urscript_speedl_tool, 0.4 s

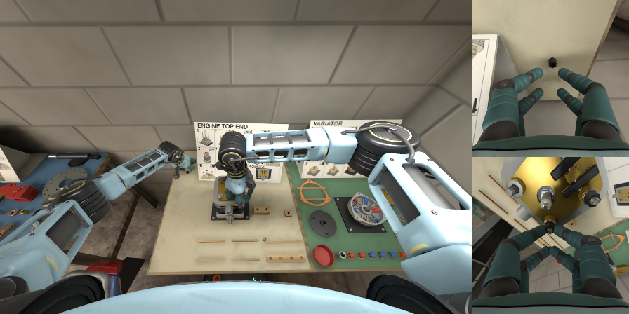R 23 506 228, 14 98 -11, 61 0 79, 8, tips 19 -12 130, 19 11 131, -19 5 128, -19 -6 128. L -255 681 474, 2 94 34, -100 0 6, 22, tips 19 19 131, 19 -19 131, -19 -19 131, -19 19 131. Base. Head 0 52. Camera 1526, 0 79 62, 100 0 0

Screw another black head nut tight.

speedl(in_tool([0.012, -0.031, -0.001, 0.32, 0.00, 1.83]), a=5) # right
rq_move(255) # right
set_thumb([0.002, 0.009, -0.006]) # right
set_index([0.000, -0.012, -0.009]) # right
set_middle([0.000, -0.012, -0.010]) # right
set_ring([0.000, 0.012, -0.010]) # right
speedl(in_tool([0.000, 0.001, 0.000, 0.00, 0.00, 0.00]), a=5) # left
rq_move(205) # left
set_thumb([0.000, 0.000, 0.000]) # left
set_index([0.000, 0.000, 0.000]) # left
set_middle([0.000, 0.000, 0.000]) # left
set_ring([0.000, 0.000, 0.000]) # left
set_base([0.000, 0.000, 0.000])
set_head([0.00, 0.00])
